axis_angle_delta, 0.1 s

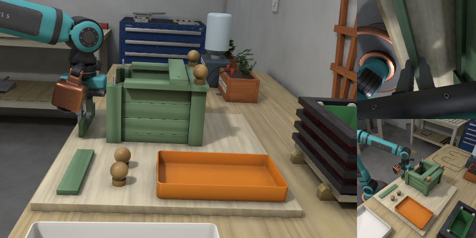R 413 176 48, 0 0 -100, 100 -6 0, 11. Camera 542 -795 396, 12 94 -33, 99 -10 6

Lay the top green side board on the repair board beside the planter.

position: 0.0 0.1 -0.1; rotation: -0.26 0.96 -0.11 0.1; gripper: 5.1
